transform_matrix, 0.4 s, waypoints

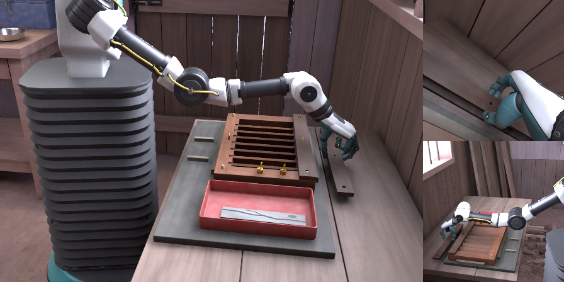R 701 -339 33, 2 -1 -100, 98 -20 2, 35, tips 15 16 124, 23 66 126, 7 66 125, -10 41 58, -21 40 53. Base. Camera 247 -1334 603, 9 88 -46, 100 -9 1
matrix: 0.205 0.978 0.023 0.701 0.979 -0.205 -0.005 -0.339 0.000 0.024 -1.000 0.033; gripper: 0.035; thumb: 0.015 0.016 0.124; index: 0.023 0.066 0.126; middle: 0.007 0.066 0.125; ring: -0.010 0.041 0.058; little: -0.021 0.040 0.053
base: 0.000 0.000 0.000

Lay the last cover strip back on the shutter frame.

matrix: 0.205 0.978 0.025 0.677 0.979 -0.205 -0.005 -0.334 0.000 0.026 -1.000 0.103; gripper: 0.020; thumb: 0.016 0.038 0.120; index: 0.022 0.055 0.123; middle: 0.006 0.057 0.122; ring: -0.011 0.042 0.056; little: -0.021 0.040 0.052
